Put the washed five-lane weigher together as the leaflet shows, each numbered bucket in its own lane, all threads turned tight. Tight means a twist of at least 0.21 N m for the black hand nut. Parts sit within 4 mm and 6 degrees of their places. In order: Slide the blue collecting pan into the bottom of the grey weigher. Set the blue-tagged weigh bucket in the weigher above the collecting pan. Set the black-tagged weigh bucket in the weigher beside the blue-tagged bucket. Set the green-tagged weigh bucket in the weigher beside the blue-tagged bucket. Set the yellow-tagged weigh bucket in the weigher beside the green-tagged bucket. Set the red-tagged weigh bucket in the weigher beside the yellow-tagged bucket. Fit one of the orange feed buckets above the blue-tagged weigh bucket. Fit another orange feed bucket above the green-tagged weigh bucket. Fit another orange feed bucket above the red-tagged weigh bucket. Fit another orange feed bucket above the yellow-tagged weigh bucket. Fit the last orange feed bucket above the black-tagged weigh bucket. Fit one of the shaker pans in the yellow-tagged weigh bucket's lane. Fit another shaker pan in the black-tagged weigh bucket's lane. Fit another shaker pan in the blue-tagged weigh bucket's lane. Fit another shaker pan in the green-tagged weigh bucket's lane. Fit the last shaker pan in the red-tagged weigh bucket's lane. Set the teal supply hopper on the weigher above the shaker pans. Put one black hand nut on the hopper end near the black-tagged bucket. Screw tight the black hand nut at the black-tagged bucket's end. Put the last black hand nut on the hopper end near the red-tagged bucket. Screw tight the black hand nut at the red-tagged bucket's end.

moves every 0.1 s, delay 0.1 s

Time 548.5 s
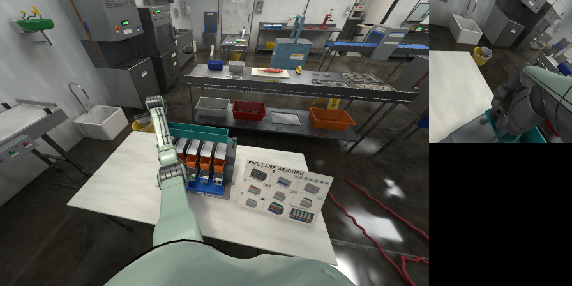C545 R422640423499600500463499593004t508539648i533572650m508553584r487550575e466617323 E467545

Rt513511497i493490496
Rt513512496i494489496
Ri495488496
Rt509514495
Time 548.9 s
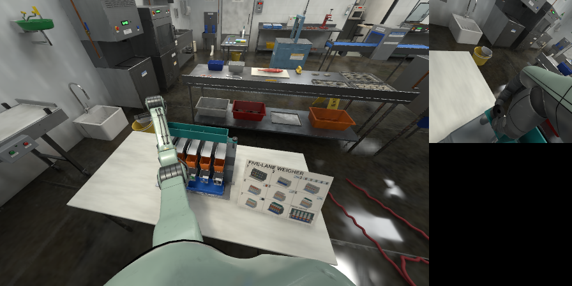C545 R422640423499600500463499593010t516535649i524576650m508553584r487550575e466617323 E467545

Rt503499500i497502500
Rt501496500i498505500
Rt499496500i500505500
Rt494498500i506502500
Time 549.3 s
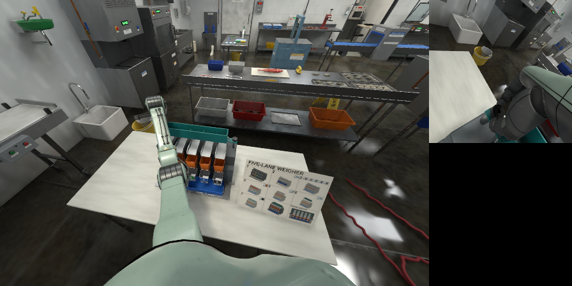C545 R422640423499600500463499593015t520532649i521579650m508553584r487550575e466617323 E467545

Rt487502500i513498500
Rt483507500i516493500
Rt487509499i512491499
Rt496510499i504491499
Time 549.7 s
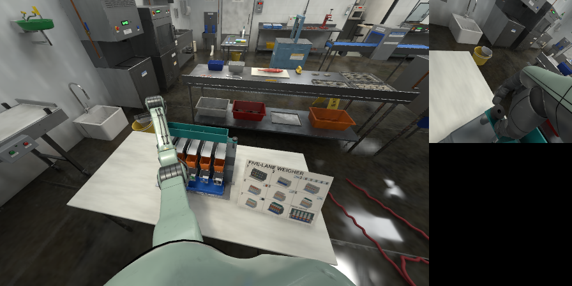C545 R422640423499600500463499593012t505535649i536577650m508553584r487550575e466617323 E467545

Rt506512499i497489498
Rt511514499i493487497
Rt512508499i494490497
Ri494491497
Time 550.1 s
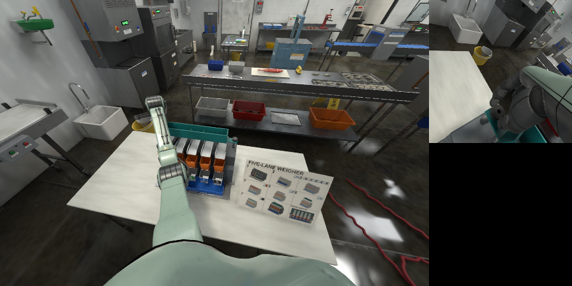C545 R422640423499600500463499593000t505542648i536570650m508553584r487550575e466617323 E467545

R500501500t512507498i494491496
Rt512508498i493491496
Rt514509497i493491495
Rt514510497i492490496
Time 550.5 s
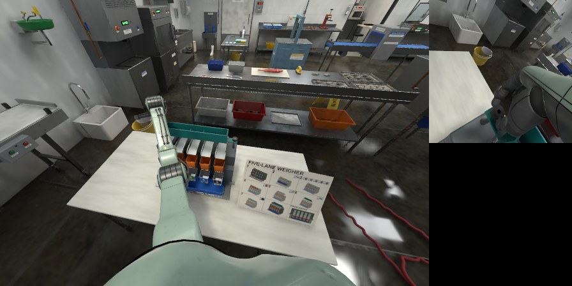C545 R422640423499600500463499593006t508538648i531573650m508553584r487550575e466617323 E467545

Rt514511497i493489496
Rt513513496i494488496
Rt512515496
Rt505500499i497501499
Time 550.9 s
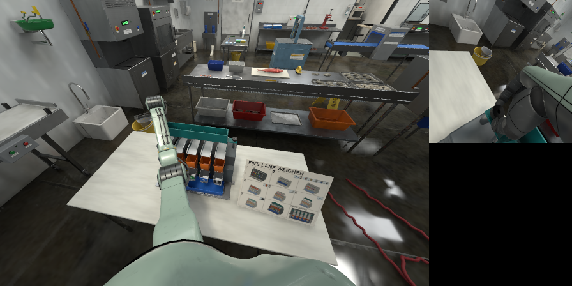C545 R422641423499600500463499593012t518534649i522577650m508553584r487550575e466617323 E467545

Rt502497499i499503500
Rt501496499i500504500
Rt497498500i504502500
Rt490501500i510499500
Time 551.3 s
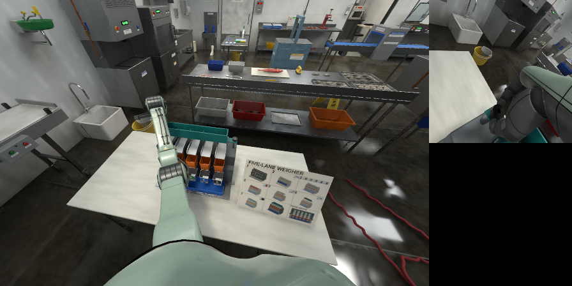C545 R422641423499600500463499593017t520531648i521580650m508553584r487550575e467617323 E467545

Rt484506500i515495500
Rt484509500i514492500
Rt492509500i508491499
Rt502511499i499489498
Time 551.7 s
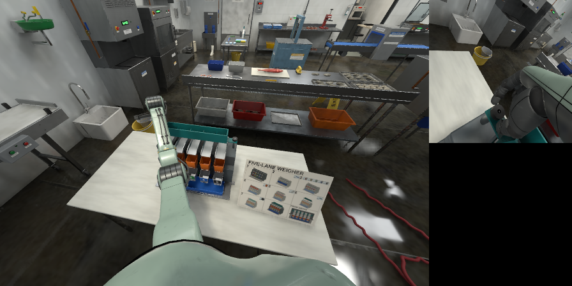C545 R422641423499600500463499593008t503537648i538575650m508553584r487550575e466617323 E467545

Rt509513499i493487497
Rt510513498i492487496
Rt512509500i494490497
Rt513508499i494490496
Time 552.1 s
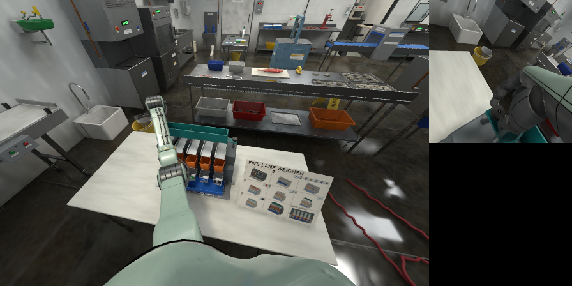C545 R422641423499600500463499593001t503542648i536570650m508553584r487550575e466617323 E467545

Rt514508498i494491496
Rt514509497i493490495
Rt513510496i492489495
Rt513512496i493489495
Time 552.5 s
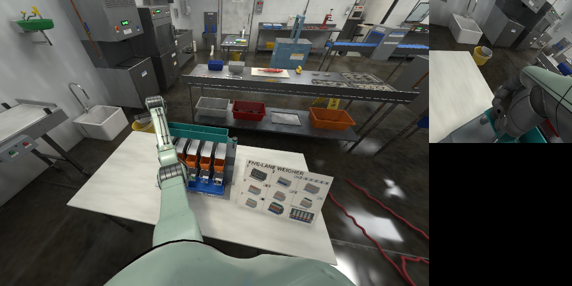C545 R422641423499600500463499593007t510538649i532574650m508553584r487550575e466617323 E467545

Rt512513496i493488496
Rt510514496
Rt508514496
Rt502498499i498502500
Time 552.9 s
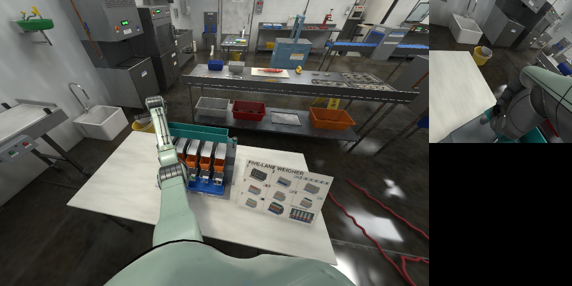C545 R422641423499600500463499593011t519535649i522577650m508553584r487550575e466617323 E467545

Rt501495499i499505500
Rt498496500i501505500
Rt492499500i507502500
Rt485503500i513497500
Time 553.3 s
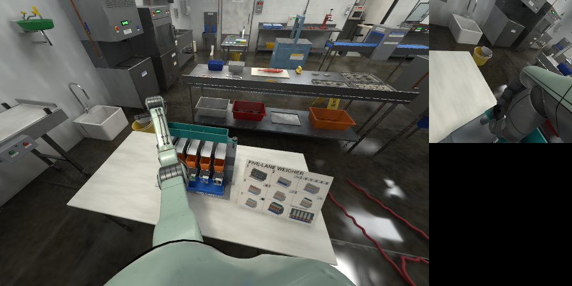C545 R422641423499600500463499593017t519531648i522581650m508553584r487550575e467617323 E467545

Rt483508500i515492500
Rt489509500i511491500
Rt498511500i503490499
Rt507513499i495488497
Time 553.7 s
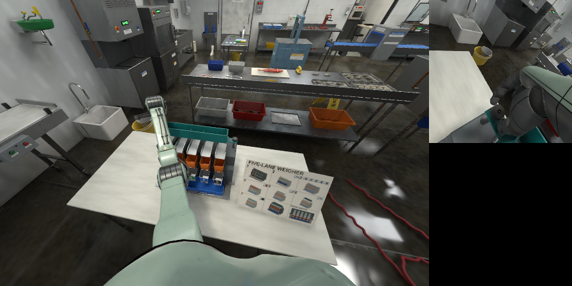C545 R422641423499600500463499593006t502539648i539573650m508553584r487550575e466617323 E467545

Rt511513498i493487496
Rt512508499i494491497
Rt512507499
Rt512507499i494491497
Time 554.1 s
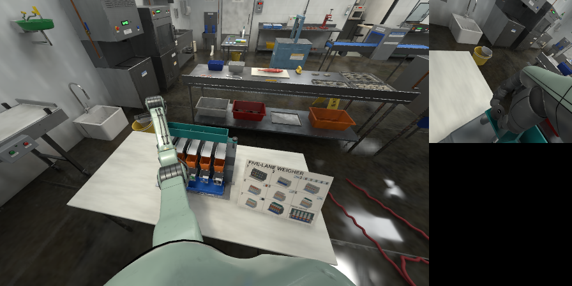C545 R422641423499600500463499593000t505542648i536570650m508553584r487550575e466617323 E467545

Rt512508498i493491496
Rt513509497i492491496
Rt514510496i493490495
Rt514511496i494489496
